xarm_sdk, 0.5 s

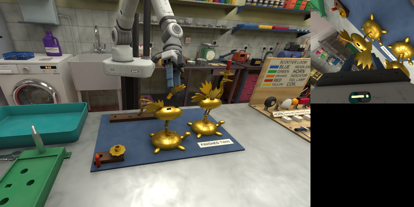R 608 365 222, 64 12 -76, -71 46 -53, 54. Camera 1118 340 408, -89 -7 -45, -11 99 5
arm.set_servo_cartesian([608.3, 365.1, 222.3, -144.7, 22.2, -108.0])
arm.set_gripper_position(420)

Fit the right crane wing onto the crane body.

arm.set_servo_cartesian([673.3, 343.3, 241.1, -161.3, 44.6, -141.8])
arm.set_gripper_position(343)
